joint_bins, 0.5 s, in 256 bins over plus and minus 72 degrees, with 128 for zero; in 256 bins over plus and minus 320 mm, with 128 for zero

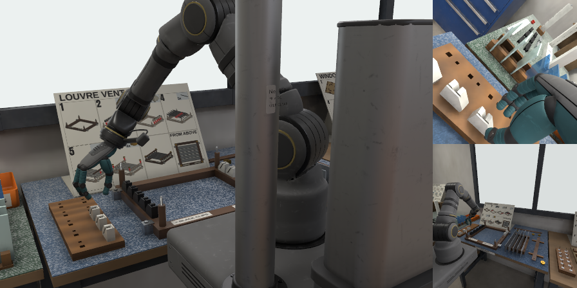R joints -25 31 -7 102 55 49 -109, 438 243 76, 0 -1 -100, 0 100 -1, 27, tips 13 20 104, 18 59 105, 3 59 105. Torso joints 522. Base. Camera -446 440 421, 83 -49 -26, -51 -86 -1

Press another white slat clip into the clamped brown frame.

128 129 129 128 129 127 127 85 128 128 128 128 128 128 128 128 128 128 128 128 128
